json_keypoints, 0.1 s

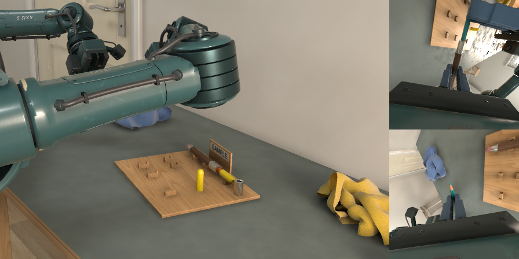R 488 172 920, -1 70 -71, -1 -71 -70, 7. L 381 179 914, 0 -71 -71, 0 -71 71, 13. Base. Camera 3 -805 1226, 49 81 -33, 86 -51 3
{"right": {"points": [489.4, 87.8, 1005.3, 488.5, 181.7, 929.4, 488.3, 162.8, 910.7]}, "left": {"points": [381.7, 264.1, 999.4, 381.0, 167.8, 925.9, 381.2, 191.0, 902.8]}, "base": [0.0, 0.0, 0.000]}

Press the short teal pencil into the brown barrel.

{"right": {"points": [483.8, 88.3, 1005.3, 482.8, 179.9, 927.1, 482.7, 165.5, 913.0]}, "left": {"points": [381.7, 264.1, 999.5, 381.1, 172.4, 921.4, 381.2, 186.5, 907.3]}, "base": [-0.2, -0.2, 0.000]}
